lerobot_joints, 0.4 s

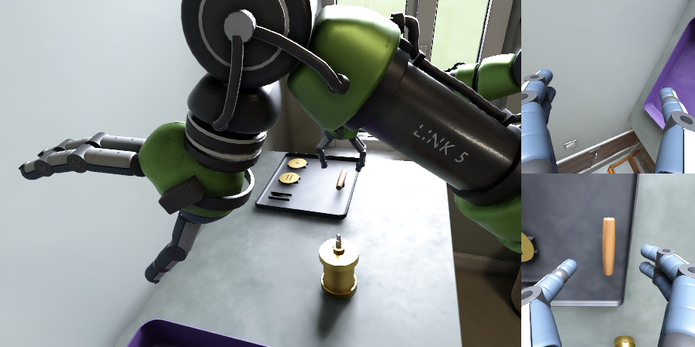R joints 17 12 69 20 -46 148, 583 -349 79, 0 -1 -100, -100 -10 0, 78, tips 0 -48 145, 12 47 147, -12 47 146. L joints 11 17 109 0 -103 0, 682 342 406, 87 18 -46, -45 -9 -89, 126, tips 0 75 145, 12 -74 147, -12 -74 147. Torso joints 806. Base. Camera 429 525 598, 37 -78 -51, -93 -36 -12
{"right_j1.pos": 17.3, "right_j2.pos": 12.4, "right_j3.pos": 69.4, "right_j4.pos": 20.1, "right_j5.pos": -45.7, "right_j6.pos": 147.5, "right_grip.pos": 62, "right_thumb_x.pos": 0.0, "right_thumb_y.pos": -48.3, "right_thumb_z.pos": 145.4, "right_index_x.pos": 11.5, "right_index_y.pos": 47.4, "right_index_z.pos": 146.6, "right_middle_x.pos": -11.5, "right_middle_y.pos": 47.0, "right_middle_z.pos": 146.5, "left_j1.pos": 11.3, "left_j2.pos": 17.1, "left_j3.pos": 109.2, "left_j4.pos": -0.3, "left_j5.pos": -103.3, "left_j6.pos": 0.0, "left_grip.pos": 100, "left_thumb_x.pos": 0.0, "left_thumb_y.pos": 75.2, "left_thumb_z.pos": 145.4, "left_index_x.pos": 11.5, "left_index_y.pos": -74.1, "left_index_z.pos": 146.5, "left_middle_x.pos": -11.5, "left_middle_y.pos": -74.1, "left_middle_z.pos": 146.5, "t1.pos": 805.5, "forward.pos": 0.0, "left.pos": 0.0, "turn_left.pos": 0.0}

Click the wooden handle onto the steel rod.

{"right_j1.pos": 17.2, "right_j2.pos": 14.7, "right_j3.pos": 59.6, "right_j4.pos": 22.8, "right_j5.pos": -38.8, "right_j6.pos": 144.7, "right_grip.pos": 33, "right_thumb_x.pos": 0.0, "right_thumb_y.pos": -28.6, "right_thumb_z.pos": 145.4, "right_index_x.pos": 11.5, "right_index_y.pos": 27.9, "right_index_z.pos": 146.6, "right_middle_x.pos": -11.5, "right_middle_y.pos": 27.5, "right_middle_z.pos": 146.5, "left_j1.pos": 11.3, "left_j2.pos": 17.1, "left_j3.pos": 109.2, "left_j4.pos": -0.2, "left_j5.pos": -103.3, "left_j6.pos": 0.0, "left_grip.pos": 100, "left_thumb_x.pos": 0.0, "left_thumb_y.pos": 75.2, "left_thumb_z.pos": 145.4, "left_index_x.pos": 11.5, "left_index_y.pos": -74.1, "left_index_z.pos": 146.5, "left_middle_x.pos": -11.5, "left_middle_y.pos": -74.1, "left_middle_z.pos": 146.5, "t1.pos": 805.5, "forward.pos": 0.2, "left.pos": 0.0, "turn_left.pos": 0.0}
